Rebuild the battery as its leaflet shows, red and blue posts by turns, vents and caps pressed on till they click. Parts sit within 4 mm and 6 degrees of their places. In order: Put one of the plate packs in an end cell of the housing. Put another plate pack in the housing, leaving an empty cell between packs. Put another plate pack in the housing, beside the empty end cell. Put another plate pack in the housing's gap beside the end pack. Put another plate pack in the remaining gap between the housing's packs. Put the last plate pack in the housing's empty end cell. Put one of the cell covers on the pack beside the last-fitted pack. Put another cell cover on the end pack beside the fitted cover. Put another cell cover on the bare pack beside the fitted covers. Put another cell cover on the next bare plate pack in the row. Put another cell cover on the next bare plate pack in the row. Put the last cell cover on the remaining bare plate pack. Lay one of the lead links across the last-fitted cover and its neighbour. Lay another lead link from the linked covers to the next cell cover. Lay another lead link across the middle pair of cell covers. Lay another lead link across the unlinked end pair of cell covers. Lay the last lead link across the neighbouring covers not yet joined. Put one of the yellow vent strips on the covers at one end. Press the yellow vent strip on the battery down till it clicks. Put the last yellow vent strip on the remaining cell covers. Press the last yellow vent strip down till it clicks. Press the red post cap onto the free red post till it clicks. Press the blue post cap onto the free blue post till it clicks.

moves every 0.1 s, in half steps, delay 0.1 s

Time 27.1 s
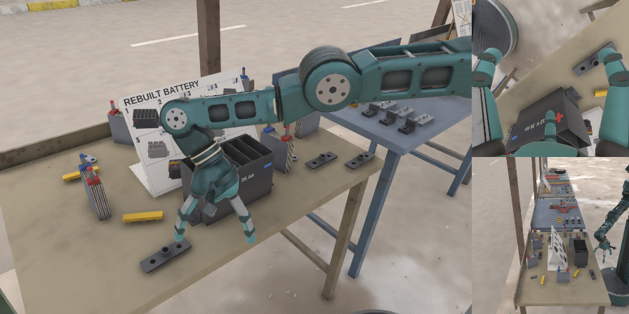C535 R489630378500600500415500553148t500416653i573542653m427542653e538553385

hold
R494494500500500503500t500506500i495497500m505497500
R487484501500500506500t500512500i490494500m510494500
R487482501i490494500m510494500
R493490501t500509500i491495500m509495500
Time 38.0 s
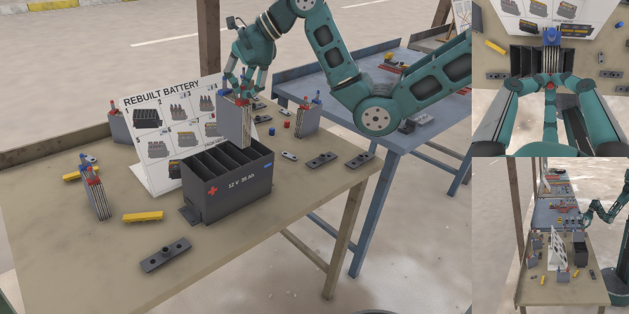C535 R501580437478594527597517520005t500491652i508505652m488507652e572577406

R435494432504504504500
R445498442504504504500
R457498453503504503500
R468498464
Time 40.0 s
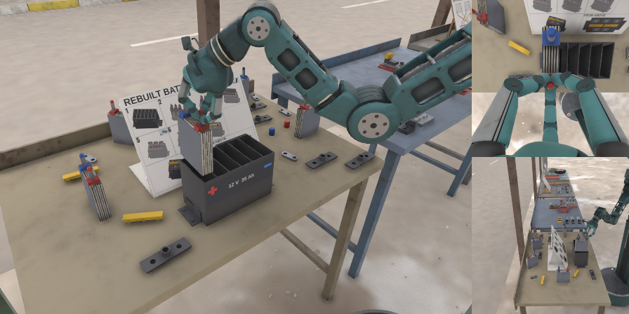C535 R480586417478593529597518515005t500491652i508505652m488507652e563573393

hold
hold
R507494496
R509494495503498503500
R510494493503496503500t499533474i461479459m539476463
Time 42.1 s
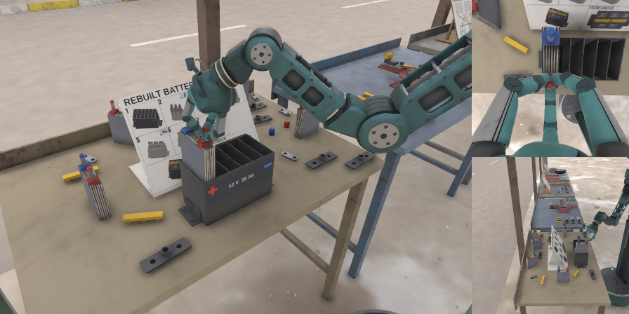C535 R481597416477593529597518517005t500491652i508505652m488507652e569578392

R500560500t499533474i461479459m539476464
R501562501t499533474i461479459m539476464
R503560500503498503500t499534474i461479459m539476464
R503558500t499534474i461479459m539476464
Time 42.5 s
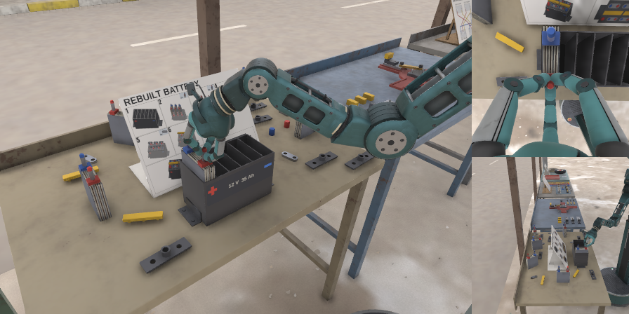C535 R481612416478593529597518517005t500491652i508505652m488507652e573581391

R503548500t499534474i461479459m539476464
R503538500t499534474i461479459m538476464
R501520499t499534474i461479459m538476464
R501508499t499533474i461479459m538476464
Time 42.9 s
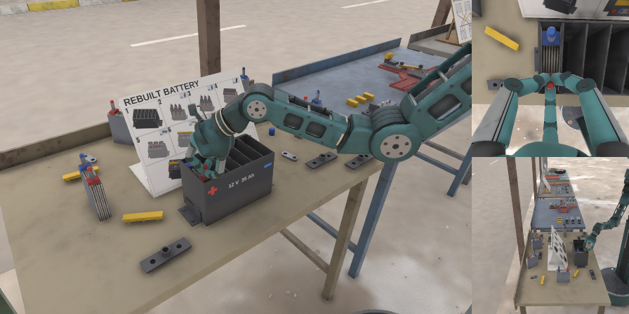C535 R481624417478593528597518517005t500491652i508505652m488507652e575583391

Rt499533474i461479459m538476464
Rt499534474i461479459m538476464
R503496497t499534474i461479458m538476464
Rt499534474i461479458m538476464
R503502500500500500500t499527482i468483472m531480476
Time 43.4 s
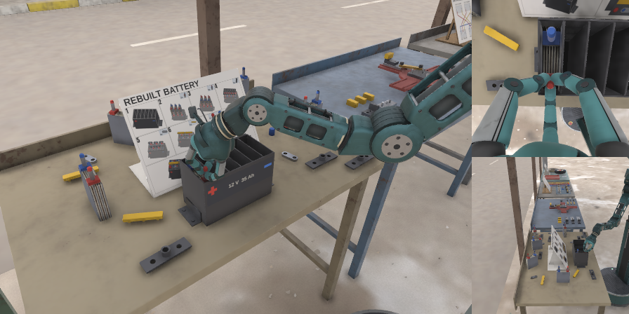C535 R481625416477593528597518517005t500490652i508505652m488507652e575583391

Rt500510495i487493493m512492494
Rt500499500i501500500m500500501
Rt500499500m499501500
Rt500499499i501501499m498501500
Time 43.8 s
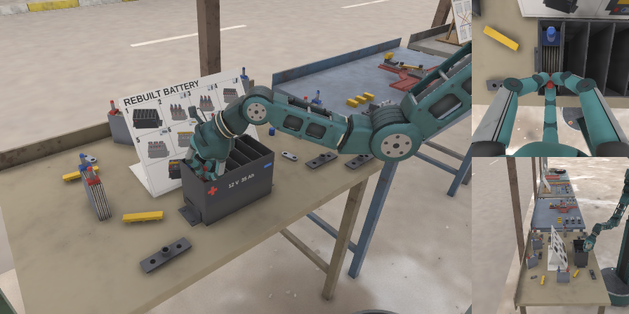C535 R481625417477593528597518517009t500488653i510506653m487507652e575582391

Rt500499499i501501499m498501499
Rt500495499i505503499m495503500
Rt500494499i506503500m494503500
Rm493504501
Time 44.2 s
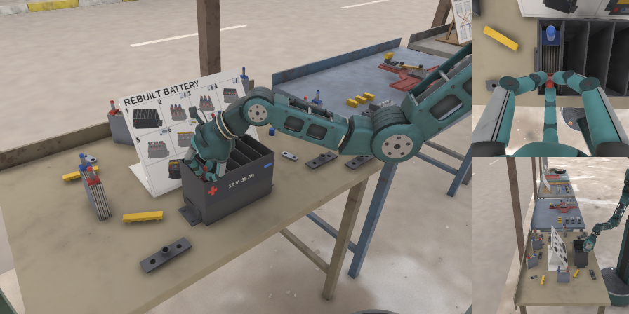C535 R481625417477593528597518517014t500484652i512507652m486508651e575583391

Rt500498500i502501501m493504502
hold
R500492500t500501501m493504503
R501478499m492504503
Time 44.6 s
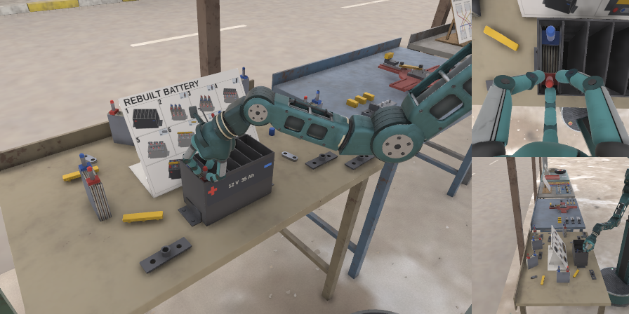C535 R481625417477593528597518517021t500481652i516509653m484509651e576583391

R499460499m493504503
R500446500m501500501
R500440500501492501500m505497500
R501444501500486500500m507496499
